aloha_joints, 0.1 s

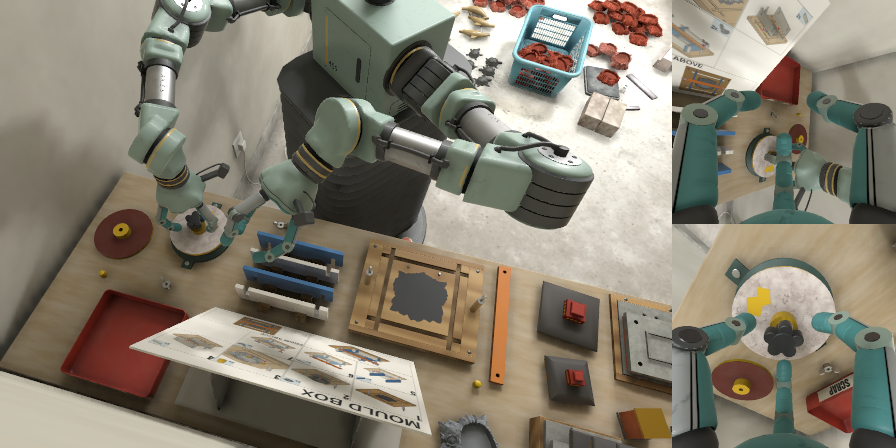R joints 107 -7 -116 59 -87 91 159, 555 79 74, 0 -1 -100, 60 80 0, 62, tips 0 -39 146, 34 20 147, -34 20 147. L joints 142 61 -123 133 84 -78 -79, 520 292 268, 82 1 -57, 57 0 82, 52, tips 0 34 146, 29 -17 147, -29 -17 147. Torso joints 245. Base. Camera 595 621 856, -31 -39 -86, -81 58 3
[2.475, 1.073, -2.147, 2.325, 1.472, -1.366, -1.385, 0.36, 0.000, 0.034, 0.146, 0.029, -0.017, 0.147, -0.029, -0.017, 0.147, 1.873, -0.129, -2.024, 1.034, -1.524, 1.588, 2.772, 0.43, 0.000, -0.039, 0.146, 0.034, 0.020, 0.147, -0.034, 0.020, 0.147, 0.245, 0.000, 0.000, 0.000]

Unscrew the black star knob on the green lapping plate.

[2.475, 1.073, -2.147, 2.326, 1.472, -1.366, -1.385, 0.37, 0.000, 0.034, 0.146, 0.029, -0.017, 0.147, -0.029, -0.017, 0.147, 1.870, -0.126, -2.021, 1.031, -1.522, 1.585, 2.759, 0.35, 0.000, -0.031, 0.147, 0.026, 0.015, 0.147, -0.026, 0.015, 0.147, 0.245, 0.000, 0.000, 0.000]
